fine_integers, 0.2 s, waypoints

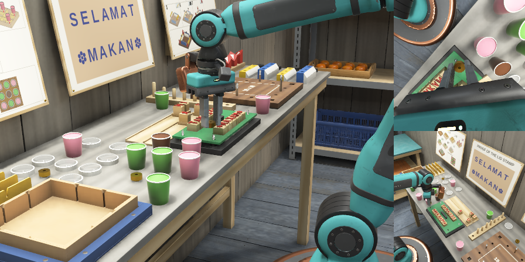R 393 33 82, 0 1 -100, 57 82 1, 25. Camera -34 1165 455, 36 -88 -31, -93 -38 -1
39339,3348,8156,-9423,-29940,-186,2457

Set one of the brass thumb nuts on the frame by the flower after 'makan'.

39027,2256,7174,-8910,-30139,-5,1478
